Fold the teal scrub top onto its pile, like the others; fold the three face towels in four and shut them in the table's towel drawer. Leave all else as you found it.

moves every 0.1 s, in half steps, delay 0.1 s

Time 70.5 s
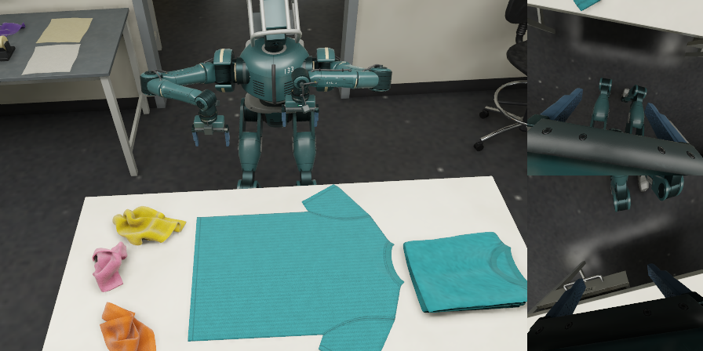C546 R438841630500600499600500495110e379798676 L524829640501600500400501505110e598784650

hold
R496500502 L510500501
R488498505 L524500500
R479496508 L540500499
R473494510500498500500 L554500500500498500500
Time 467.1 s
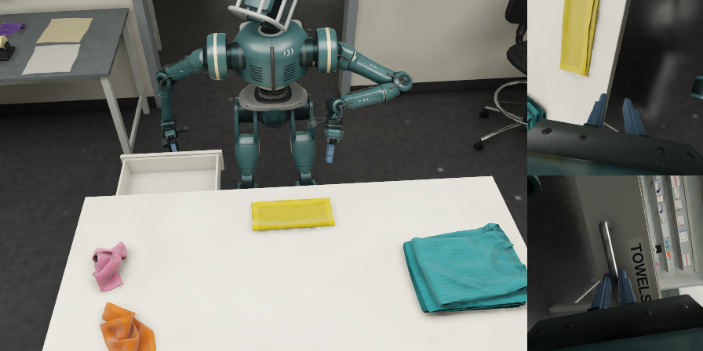C546 R386905678527514405500401486013e385823724 L551855615487583446499554584029e625812678

R501494523
R501494523
R500494524497498499500
R500494524
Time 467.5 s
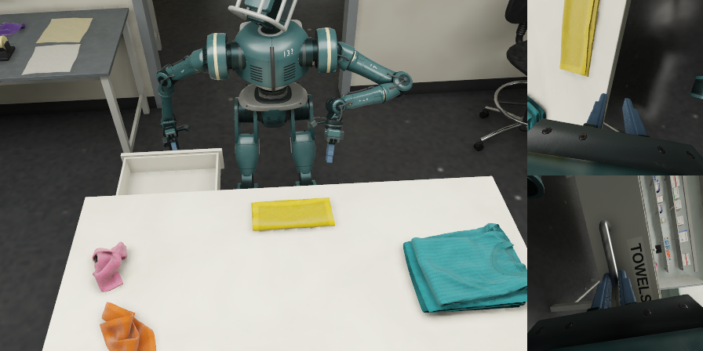C546 R386905680527514405500401486013e385824725 L551855615487583446499554584029e625812678

R501494523
R501494523500500500500
R501494526
R500498500
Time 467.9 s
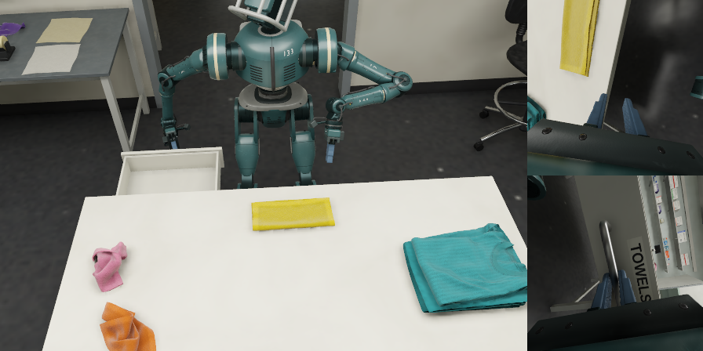C546 R386905682528513405500401487013e386824726 L551855615487583446499554584029e625812678

hold
hold
hold
hold
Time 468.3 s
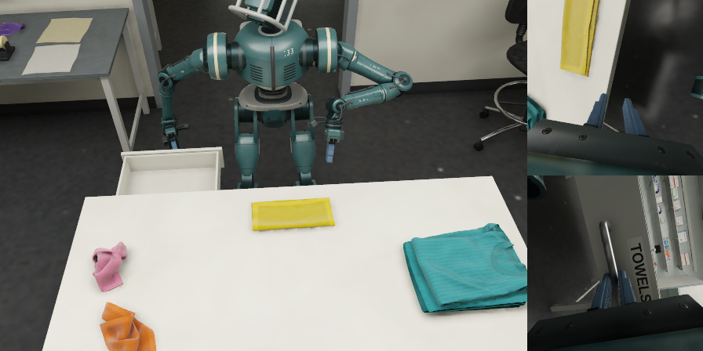C546 R386905682528513405500401486013e386824726 L551855616487583446499555584029e625812678

R501498502500500500526
hold
hold
hold
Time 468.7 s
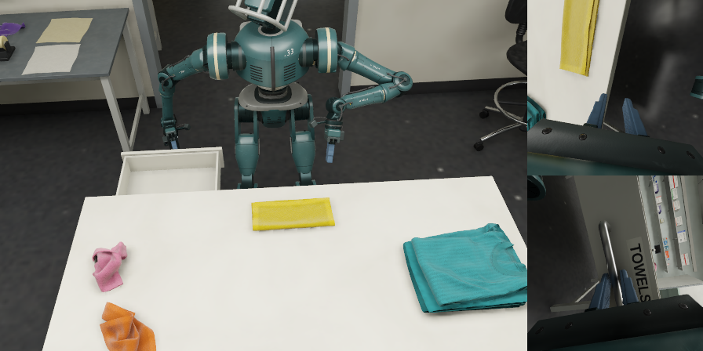C546 R386905682528513405500401487022e386824726 L551855616487583446499554584029e625812678

hold
hold
hold
hold
R496500512
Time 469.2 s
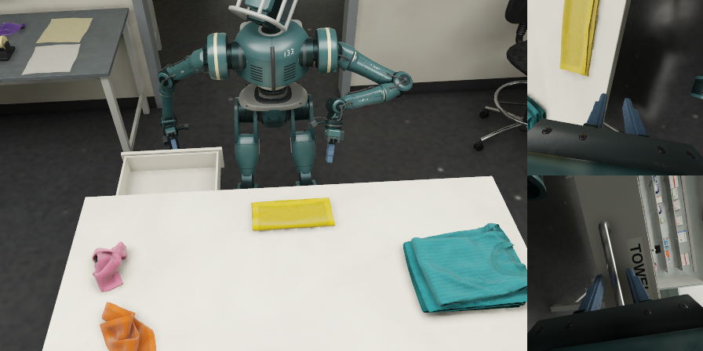C546 R386905682528513405500401486039e386824726 L551855616487583446499554584029e625812678

R492498524
R491496533
R489492537
R489484534501500502500
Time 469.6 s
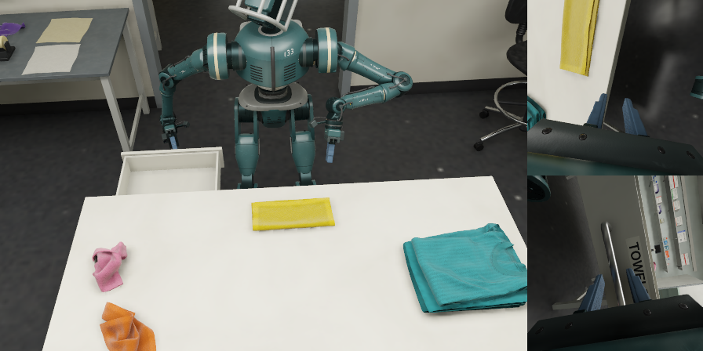C546 R385904687528513405500401486039e387825727 L551855616487583446499554584029e625812678

R490470528502500503500
R493450514504500507500
R497436502507498507500
R499428488509498506500e435404469
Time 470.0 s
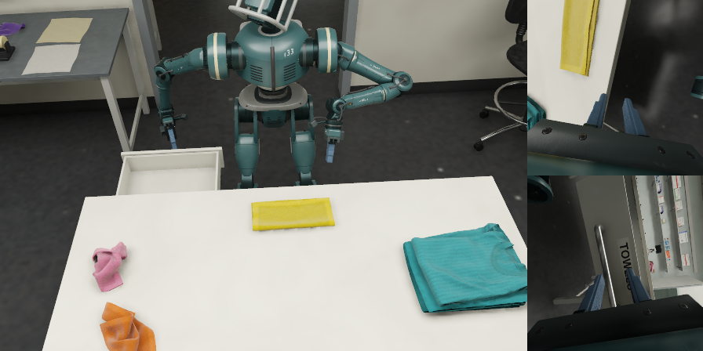C546 R383897692527517405503401484039e383817729 L551855616487583446499555584029e625812678

R501426480506498505503e438412441
R504424473505498504500e443424420
R503426469504500502500e453434406
R504426466504500499500e464442404
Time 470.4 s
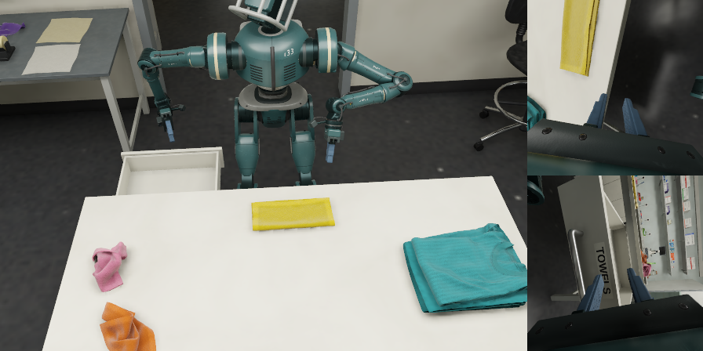C546 R383881688528523407507403478042e370799718 L551855616487583446499555584029e625812678

R504428463503500501500e475448403
R507436454503500501500
R509448446503502501503
R514464435503502501500e497462435
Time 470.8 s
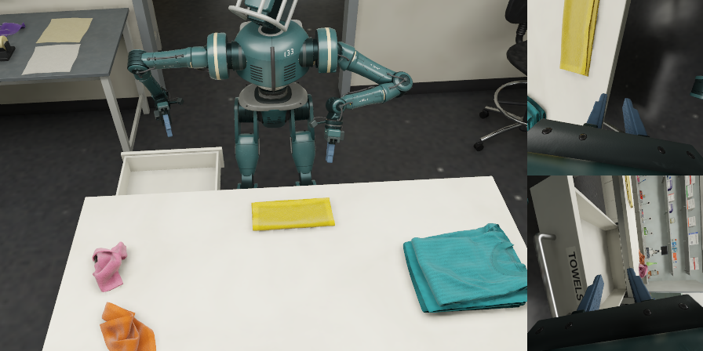C546 R384867679527526407507403475042e364787697 L551855616487583446499554584029e625812678

R517474426501502502500e502460453 Le500496500
R518480423501504502500e504460466
R518480423503504501500e506460469
R519480424503504501500
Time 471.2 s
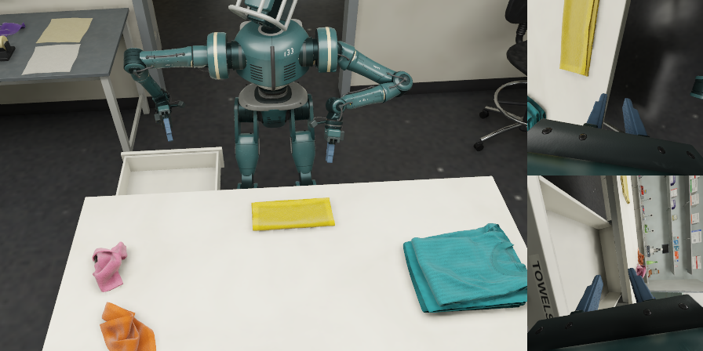C546 R388861664524528407508404473045e364778686 L551855616487583446499554584029e625812678

R518480423503504501503
R519480424
R519480422503502501500
R517480426503504501500
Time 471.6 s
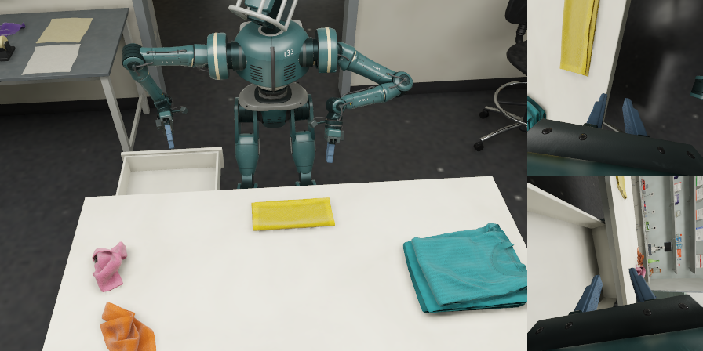C546 R392857648522530407507405471048e366770679 L551855615487583446499555584029e625812678

R518482430503504501500
R515484437503502501500
R514486442503502501500e511476480
R512486451
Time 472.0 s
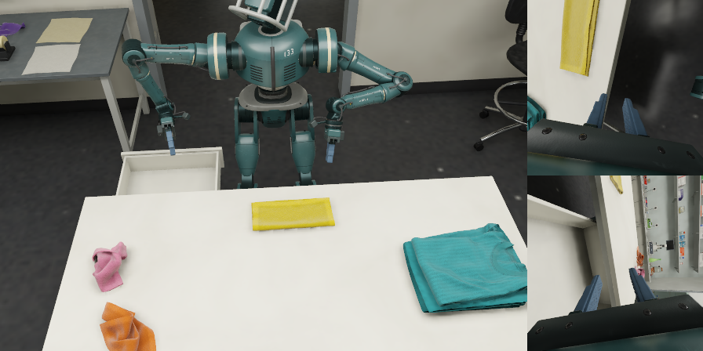C546 R395853633520532408507405468048e368763676 L551855616487583446499555584029e625812678

R512490458503502501500
R508490466
R505492472
R503496483
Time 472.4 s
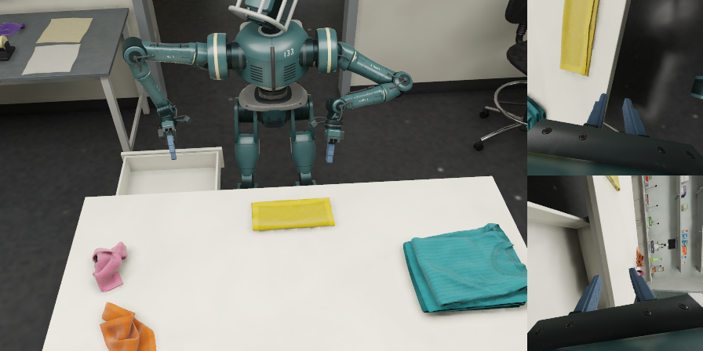C546 R398851625519534408507406467048e370759673 L551855616487583446499554584029e625812678

hold
hold
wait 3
R499500503
hold
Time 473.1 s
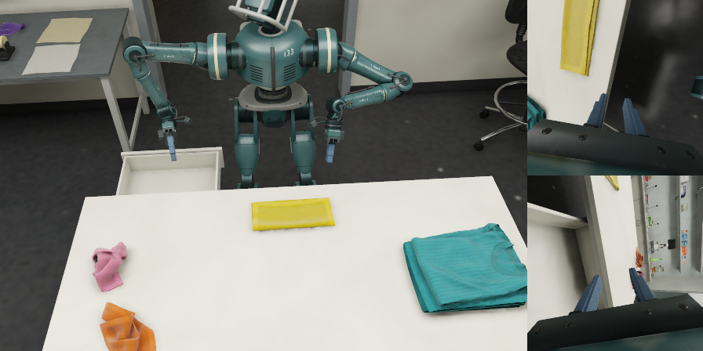C546 R398851624519534408507406467048e370759673 L551855616487583446499554584029e625812678

hold
hold
Re497500509
R499500498500502500500e492502527
Re490504538
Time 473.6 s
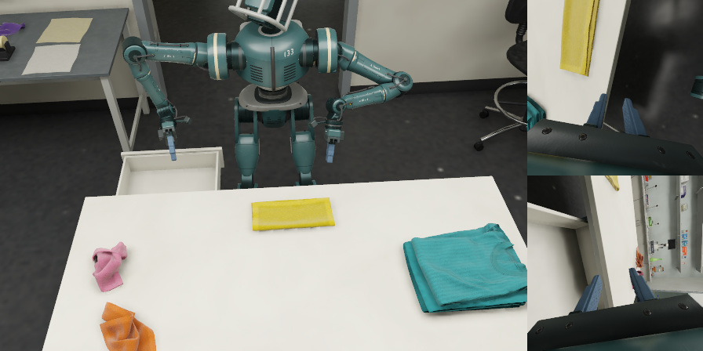C546 R398851624519534408507406467048e370759674 L551855615487583446499554584029e625812678

Re490504543
R501500502e492506542
Re493504539
R498500501e494502533
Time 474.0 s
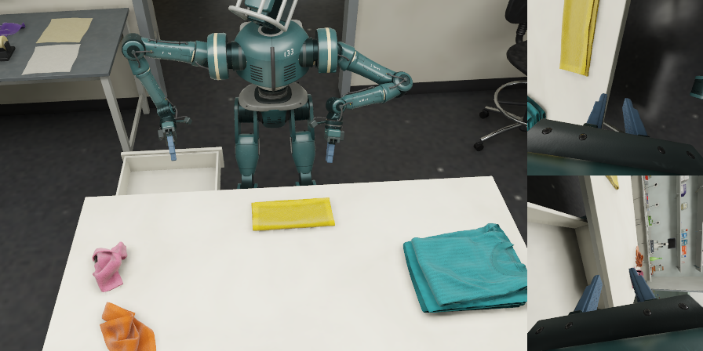C546 R398851624518534408507406467048e368760682 L551855616487583446499554584029e625812678

Re495506532
Re495504532
Re496506534
Re497506531
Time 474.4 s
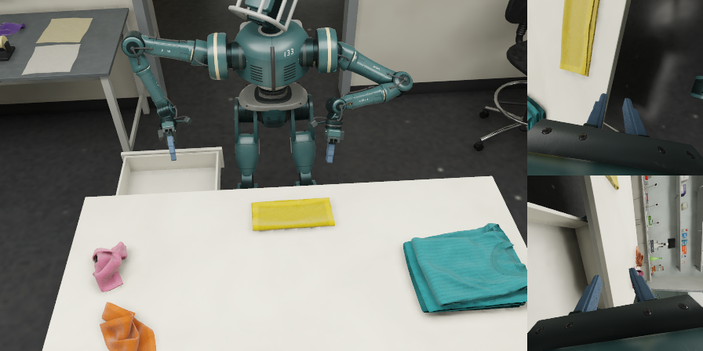C546 R398851624519534408507406467048e367761689 L551855615487583446499554584029e625812678

Re497506528
Re499510530
Re499508530
Re499508527
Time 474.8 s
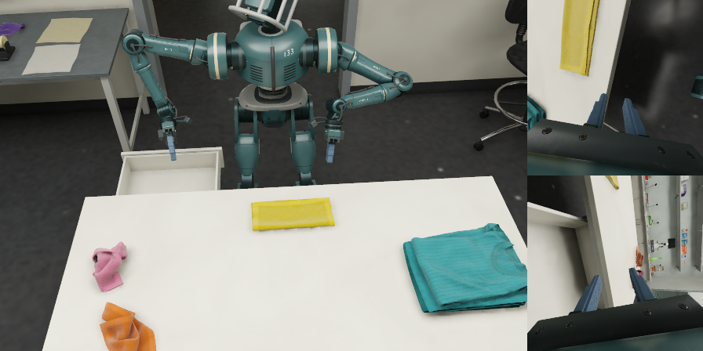C546 R398851624519534408507406467048e366763695 L551855615487583446499554584029e625812678

Re500506524
R498500501e501512530
Re501510530
R500500500e501508526
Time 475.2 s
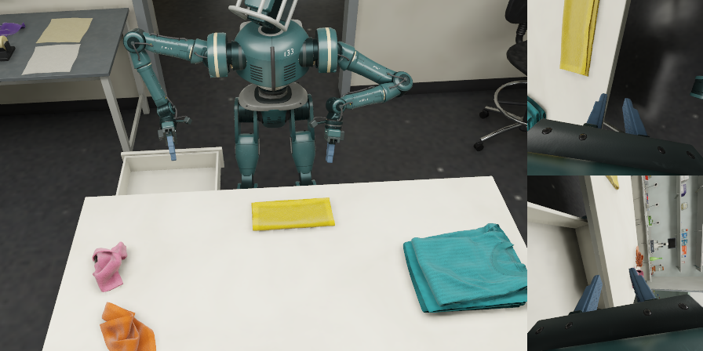C546 R398851624519534408507406467048e366765701 L551855615487583446499554584029e625812678

Re502512528
R505500497502502499500
R513498491505504497500
R522498485507506493500
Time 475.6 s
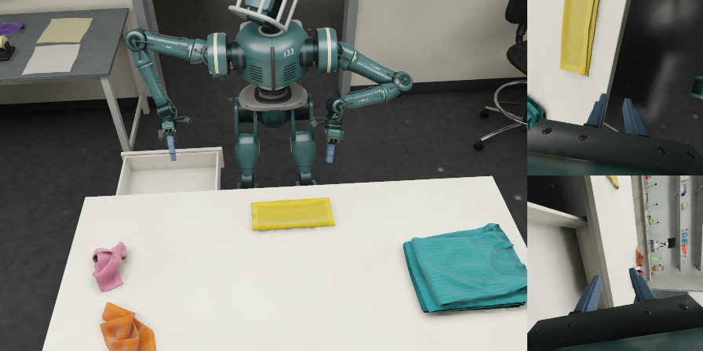C546 R398850624518534408507406467048e366767707 L551855616487583446499554584029e625812678

R525496480509508492500
R529496475510508490500
R535496474511510488500
R540494470513510487500
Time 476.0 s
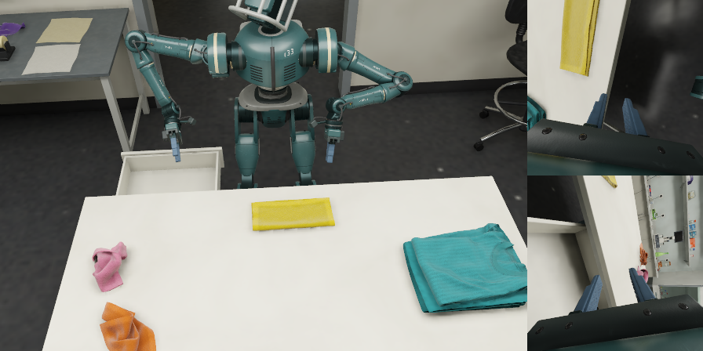C546 R403850620516539409499408461048e366768705 L551855616487583446499555584029e625812678

R544494468514512485500
R549494465516514484500
R553494461518516483500
R557494459519516482500
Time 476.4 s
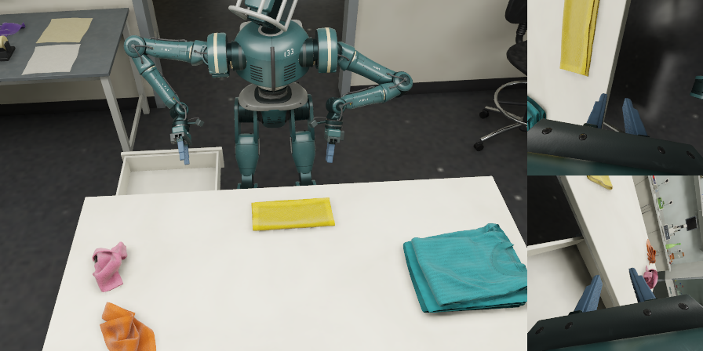C546 R412848613513546412486413452048e365773700 L551855616487583446499555584029e625812678

R560494457521516481500
R562494456521516481500
R563494457520516479500
R563494457520518479500
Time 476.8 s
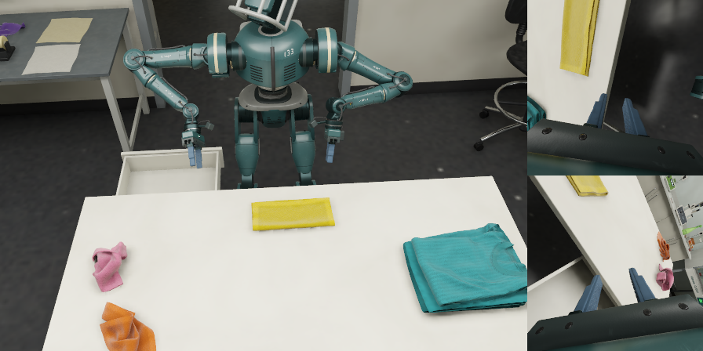C546 R425847604510557418469424443048e364783689 L551855616487583446499554584029e625812678

R561492458521518481500e519546414
R563492457521516481500
R563492457520516479500
R563494457520518479500
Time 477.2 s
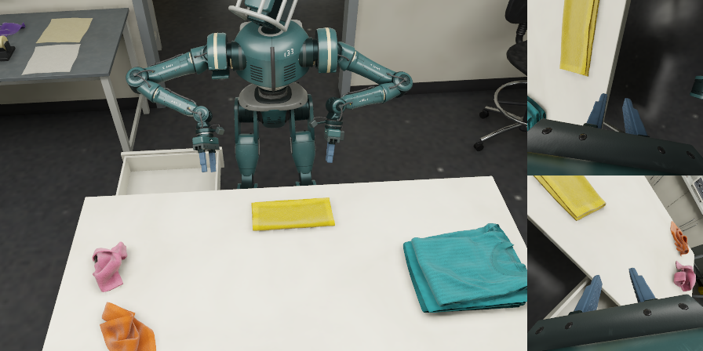C546 R438845595510567426452438438048e368793671 L551855616487583446499554584029e625812678

R563492457521518481500
R565494461519518482500
R567500464518520483500
R570506467514524485500
